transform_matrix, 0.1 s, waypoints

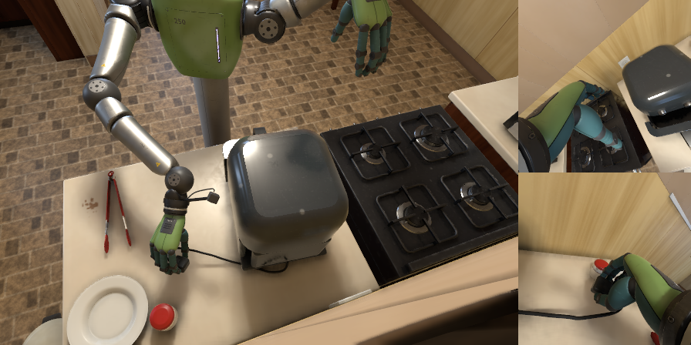R 783 52 87, 43 14 -89, 89 -24 39, 30, tips 16 23 124, 21 68 125, 4 68 126, -13 61 121, -28 62 109. L 403 402 492, 0 0 -100, -90 -43 0, 96, tips 15 12 123, 21 -106 124, 4 -106 125, -13 -107 122, -28 -104 102. Camera 954 230 876, -52 1 -86, -8 100 6
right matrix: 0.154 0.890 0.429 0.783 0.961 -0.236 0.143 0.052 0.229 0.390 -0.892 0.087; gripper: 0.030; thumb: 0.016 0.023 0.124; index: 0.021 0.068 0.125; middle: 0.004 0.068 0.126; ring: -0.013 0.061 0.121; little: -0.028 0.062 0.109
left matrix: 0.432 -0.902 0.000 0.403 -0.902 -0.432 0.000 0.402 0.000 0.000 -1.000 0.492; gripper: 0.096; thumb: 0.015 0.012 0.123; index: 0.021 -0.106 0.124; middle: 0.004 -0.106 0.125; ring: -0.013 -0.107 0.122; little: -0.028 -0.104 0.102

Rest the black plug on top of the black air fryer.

right matrix: -0.038 0.853 0.521 0.797 0.979 -0.072 0.189 0.061 0.199 0.518 -0.832 0.094; gripper: 0.016; thumb: 0.017 0.051 0.115; index: 0.020 0.051 0.120; middle: 0.005 0.057 0.122; ring: -0.012 0.060 0.121; little: -0.028 0.063 0.109
